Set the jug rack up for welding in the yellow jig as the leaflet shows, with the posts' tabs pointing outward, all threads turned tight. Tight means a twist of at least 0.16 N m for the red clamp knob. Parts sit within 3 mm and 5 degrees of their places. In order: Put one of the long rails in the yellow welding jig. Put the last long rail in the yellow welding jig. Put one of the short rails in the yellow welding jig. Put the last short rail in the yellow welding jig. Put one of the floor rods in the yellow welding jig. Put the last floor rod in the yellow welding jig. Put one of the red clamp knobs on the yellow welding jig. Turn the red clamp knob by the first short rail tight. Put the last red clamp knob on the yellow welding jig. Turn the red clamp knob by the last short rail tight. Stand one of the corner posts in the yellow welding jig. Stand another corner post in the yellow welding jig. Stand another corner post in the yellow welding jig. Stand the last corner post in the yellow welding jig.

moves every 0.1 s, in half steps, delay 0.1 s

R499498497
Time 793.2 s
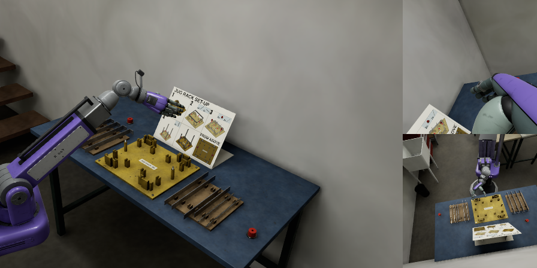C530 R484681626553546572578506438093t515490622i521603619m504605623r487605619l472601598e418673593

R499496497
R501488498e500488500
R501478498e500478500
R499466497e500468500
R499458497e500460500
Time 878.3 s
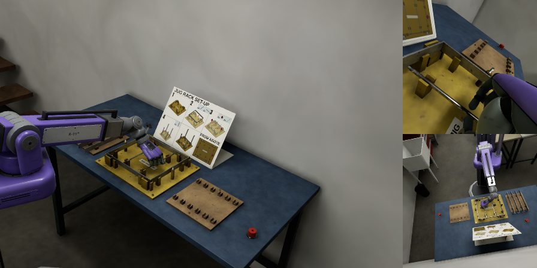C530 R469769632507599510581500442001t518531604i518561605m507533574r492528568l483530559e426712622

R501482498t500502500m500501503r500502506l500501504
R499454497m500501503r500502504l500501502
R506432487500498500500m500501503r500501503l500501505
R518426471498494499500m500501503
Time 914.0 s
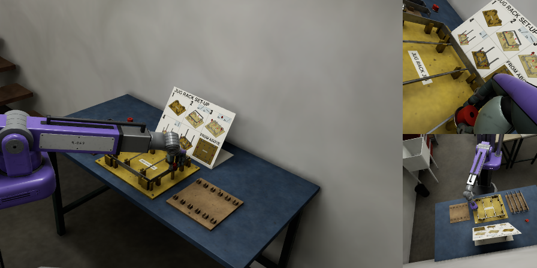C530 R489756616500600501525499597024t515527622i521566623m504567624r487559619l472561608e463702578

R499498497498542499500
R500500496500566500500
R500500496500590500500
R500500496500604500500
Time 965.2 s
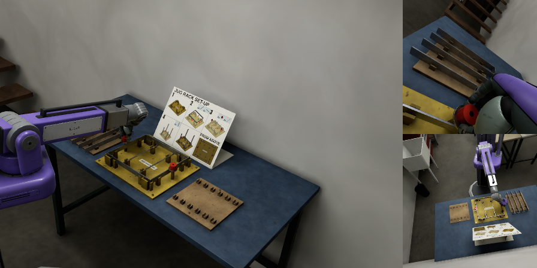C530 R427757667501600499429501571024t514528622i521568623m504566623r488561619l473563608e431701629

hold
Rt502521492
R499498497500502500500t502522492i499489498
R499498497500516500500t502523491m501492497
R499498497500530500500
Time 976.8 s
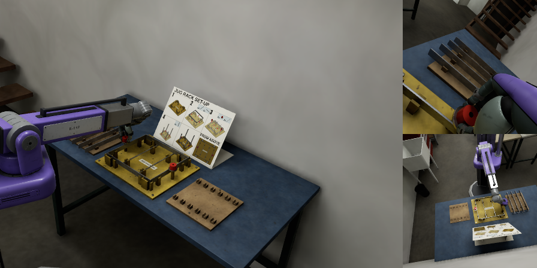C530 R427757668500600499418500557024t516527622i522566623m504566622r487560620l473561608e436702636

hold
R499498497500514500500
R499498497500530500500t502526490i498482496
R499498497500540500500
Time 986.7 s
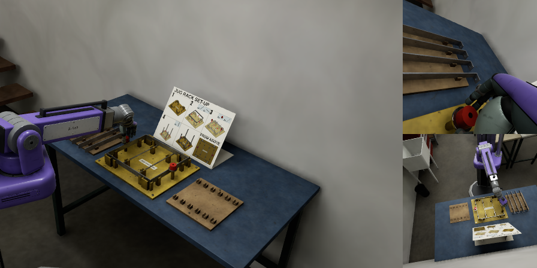C530 R427756668500600499498501600040t515520622i521575623m504575623r487574620l472576607e416701620

Rt500501500
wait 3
R499500497501492498500
R499500497500454500500
R501500498500414500500
R503498499502388501500
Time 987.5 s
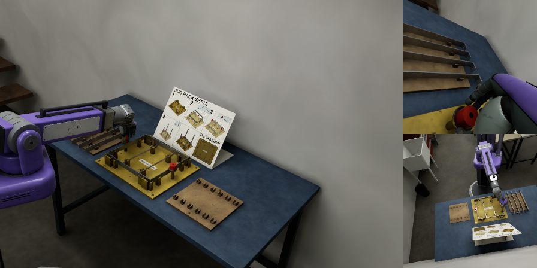C530 R426757667500600499487501599039t515521622i521575623m504575623r487575620l472576607e419701621

R503498499502380501500t500502500i500499500m500498500r500497500l500498500
R501496498501378503500t500505500i500496500m500495500r500494500l500495500
R502496496499388502500m500495500
R502496496499426502500t500504500i500496500m500495500r500494500l500495500
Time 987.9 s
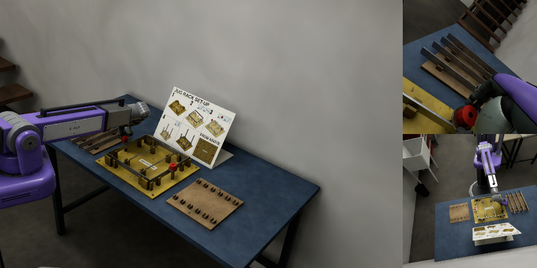C530 R427757668501600500421500561036t515522622i521574623m504573623r487572620l472574607e435702634

R501498498499466502500t500504500i500496500m500495500r500494500l500493500
Rt500504500i500496500m500495500r500494500l500493500
Rt500499500i500496500m500495500r500494500l500494500
Rt500504499i500498500m500499500r500498500l500498500
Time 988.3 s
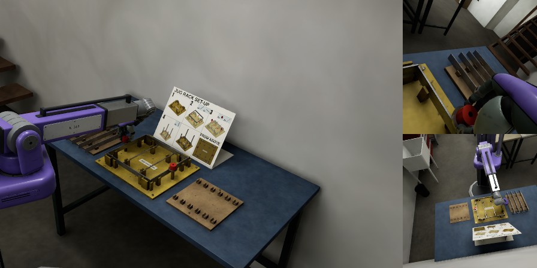C530 R427756667500600500405500532027t515526622i521569623m504567623r487565620l472567608e439702642

Rt501515495i500493498m500497498
R501498498500508500500t502525491i500489497m501494497
R499498497500544500500t503527490i500487497m501493497
R498498499500582500500t502522492i499488498
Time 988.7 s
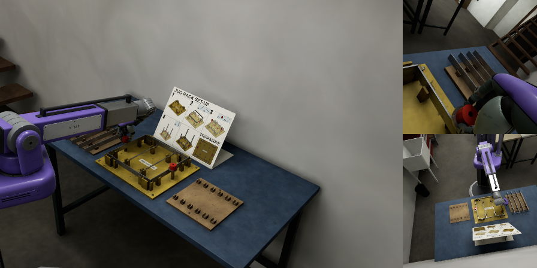C530 R427756667500600500406500534024t515528621i521568623m504566623r487562620l472564608e439702642

R496498498500606500500t502517494i499491498m500493498
R496498498500612500500t503520493i499490498
R498498499501614498500t503523491i499488497m500492497
R498498499501608498500t504526490i499487497
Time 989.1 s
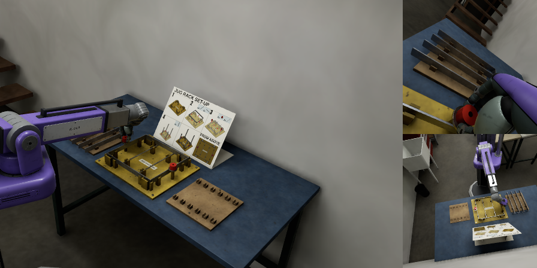C530 R427756667499600499445500583024t515528622i521567623m504566623r487563620l472564608e430701628

R497498501501584498500
R497498501501558498500
R497498501501542498500
R500498500501538498500
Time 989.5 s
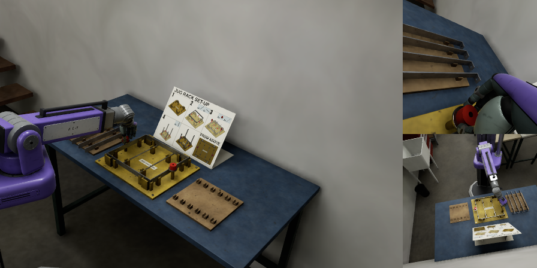C530 R427756667500600499500501600023t514528622i521567623m504566622r487563620l472564608e416701620

R499498502500538500500
R499498502500542500500
R500498500500560500500
R500498500501582498500
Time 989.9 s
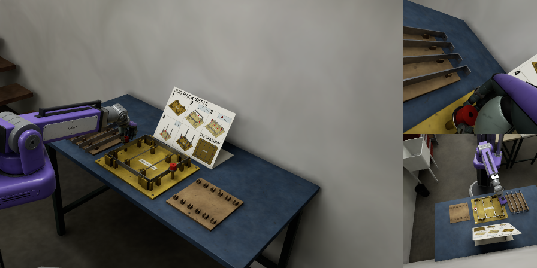C530 R427756668499600499527501596023t514528622i521567623m504565622r487563620l472564608e409701620

R499498502501598498500
R499498502501606498500
R499498502499608497500
R502498501499610497500
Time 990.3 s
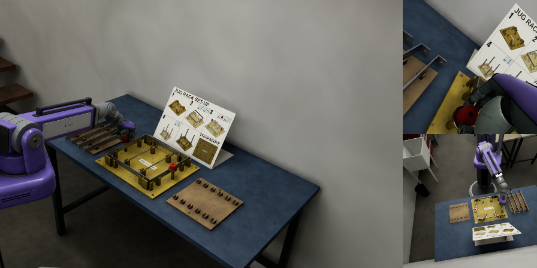C530 R427756668499600500578501563023t514528622i521567623m503566622r487563620l472564608e397701625

R502498501498612499500
R502498501498614499500t506525490
R502498501498614499500
R502498501498614499500
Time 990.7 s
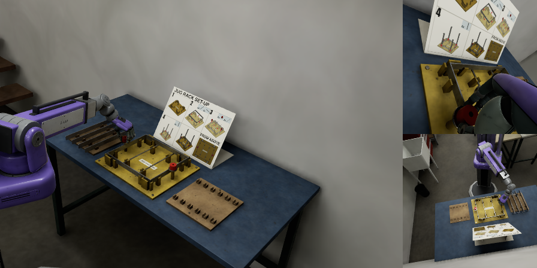C530 R427757668499600500600501492023t514529622i521568623m503566622r487563620l472564608e391701643

R503498499498614499500
R503498499498614499500t509525490i499486496m501491497
R501498498497616501500
R501496498499616502500t514524490
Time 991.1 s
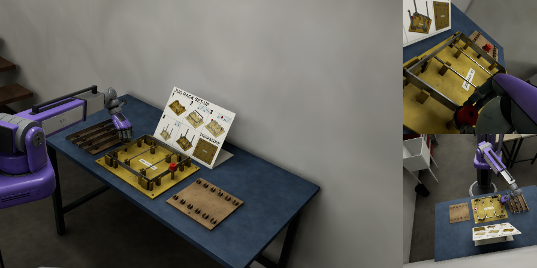C530 R427757668501600501566500425023t509529621i522567623m504567623r487563620l472564608e398702662

R501498498500482500500t516525490m500490497
hold
Rt519524490m500489496
Ri498485496m500492497
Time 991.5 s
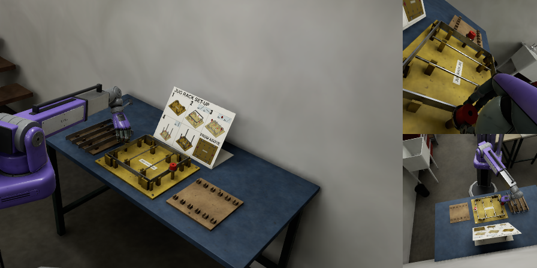C530 R426757667501600501556500417022t512529621i522568623m504566623r487563620l472564608e400702664

hold
R504498502500504500500
R504498500500516500500
R506498501500530500500
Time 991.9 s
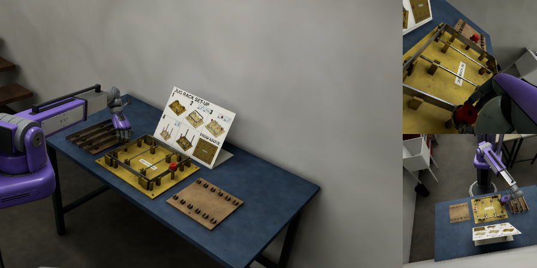C530 R426757667500600500557500418022t513529621i521568623m503565623r487563620l472564608e399702664

R506498501500540500500
R504498500500540500500t516525489
R503498499500528500500
hold
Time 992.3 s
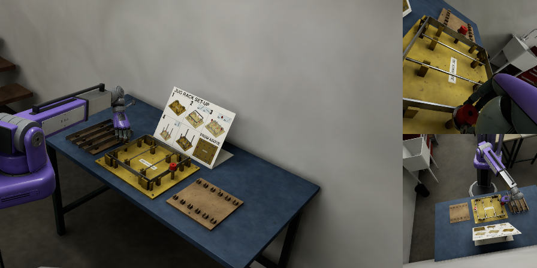C530 R427757668501600500538500407022t509530621i522567622m503566622r487563620l472564608e404702668

hold
hold
R501498498500500500500
hold
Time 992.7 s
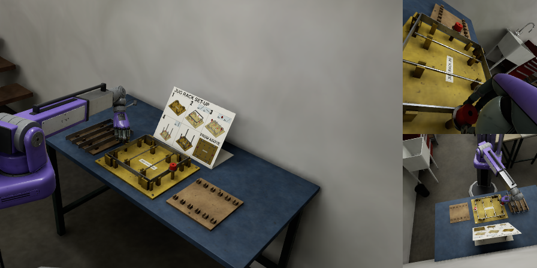C530 R427757668501600500534500406021t509530621i522567623m503565622r487563620l472564608e405702669

hold
Rt519525489i497484496m501493498
R501498498500500500500
hold
hold
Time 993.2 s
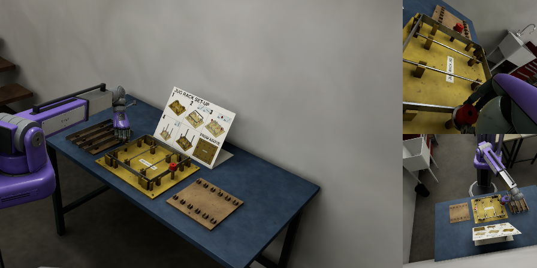C530 R427757668501600500535500407021t509530621i522568623m504565623r487563620l472564608e404702669

hold
Rt513518493i498488497m500495498
R503498499502506501500t504505499i499497500m500499500
R504498500502510501500t500499500i500501500m500501500
Rr500501500l500501500
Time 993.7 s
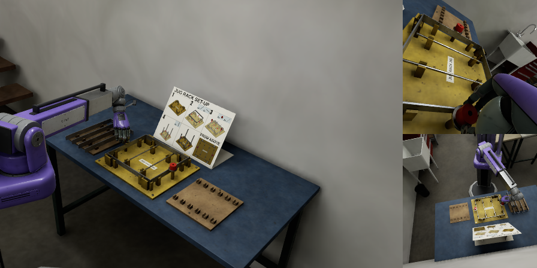C530 R427756668501600500535500406023t508529621i522569623m503566623r487563620l472564608e404702669

R503498499t502499500i500501500m500501500r500502500l500502500
Ri500501500m500501500r500502500l500502500
Rt502497500i500503500m500503500r500504500l500504500
Rt504492500i500507500m501508500r500509500l500510500
Rt506491501i499507500m501509500r500510500
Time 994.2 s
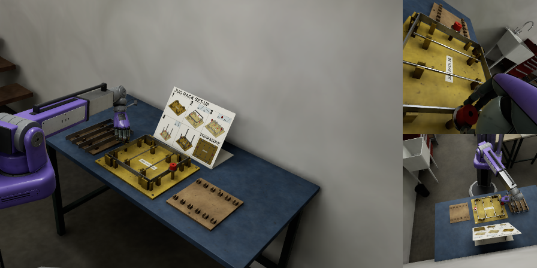C530 R427756668501600501532500405028t508527621i522571623m503568623r487565620l472567608e405702669

R501498498t505495501i499504500m501505500
Ri499500500m500501500l500503500
Rt501501500
Rt501501500i500498500
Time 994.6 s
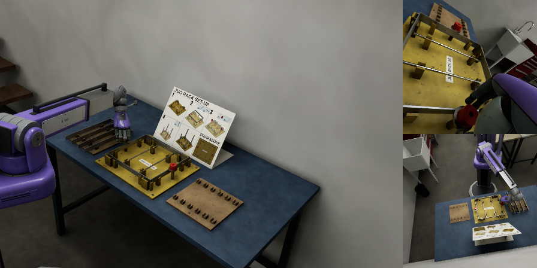C530 R427756668501600501532500405041t514520622i521576623m504575623r487575620l472577607e406702669

hold
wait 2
R499470497t500502500i500497500m500498500r500497500l500497500
R498446499500498500500t500505500i500494500m500495500r500494500l500494500
R486442507500490500500m500495500r500494500l500496500
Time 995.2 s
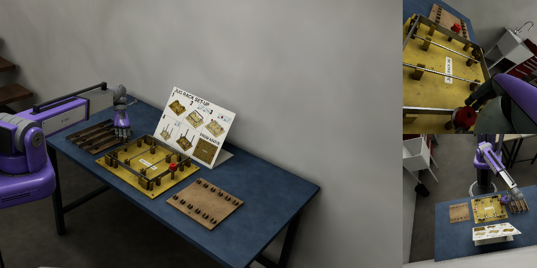C530 R427753668501600501532500405038t515521622i521574623m504574623r487574620l472575607e405701669

R469460519500480500500t500504500i500494500m500495500r500494500l500495500
R451480530500470500500t500504500i500495500m500495500r500496500l500495500
R440496540500464500500t500504500m500495500
R438512544500460500500t500504500
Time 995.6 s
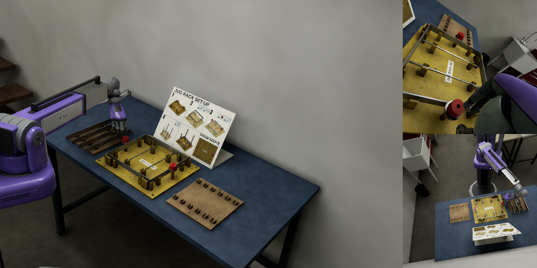C530 R420747672501600500546500411026t515526622i521566623m504567623r487567620l472569607e398694671

R440524545500458500500t500503499i500497499
R446536541500460500500t501509497i500494499m500498499
R450544536500462500500t500499500i499500500m500500499
R462546529502470501500t500499501i500502500m500501500
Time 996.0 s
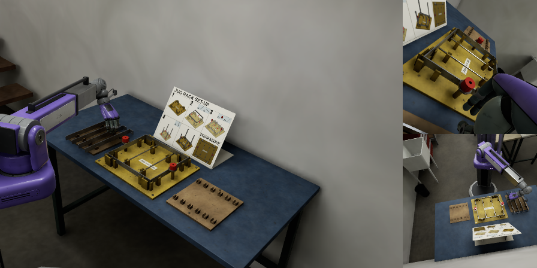C530 R409752681501600500569499428015t516533620i521562622m504564622r487566620l472567607e383697674

R476540518502480501500m500501501
R490526507
hold
hold
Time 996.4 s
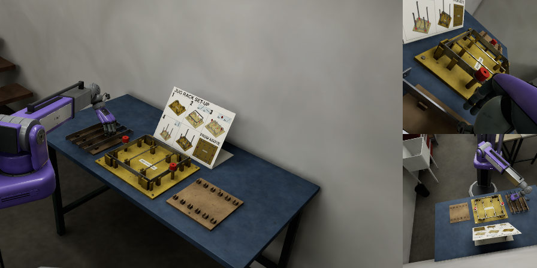C530 R404759685501600500577500436020t515530622i521565622m504565623r487566620l472567607e376704675

hold
R501518498
R501536498499500502500t500502500i500501501m500497500r500497500l500498500
R501546498t500505500i500498500m500494500r500494500l500495500
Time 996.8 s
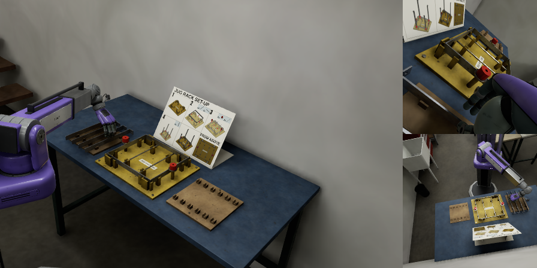C530 R404762685500600500577500436020t515530622i521565623m504565623r487566620l472567607e376705675

R503542499t500505500i500497500r500494500
R501528498t500505500i500495499m500495500r500494500
Rt500504500l501497500
Rt500503500i500497500
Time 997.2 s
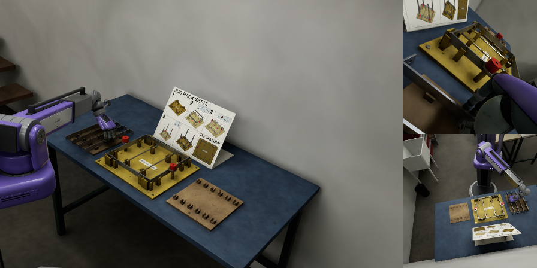C530 R404769685500600500577500436010t515535622i521561622m504559623r487559620l472562607e377713675

Ri500499500l500497500
hold
Rt500503500i500498500m500498500r500498500l500497500
R501498498t500505500i500496499m500494500r500495500l500497500
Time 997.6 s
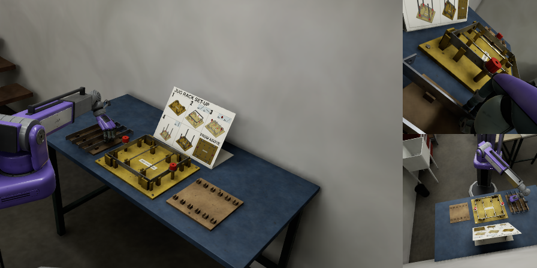C530 R404769685500600500577500436006t516537622i521560622m504558623r487557620l472559607e377713675

Ri500495499r500494500
Ri500496499m500499500r500498499l500496499
Rt500500499i500497499m500500499
Rt500503499i500501500m500497499r500497499l500497499
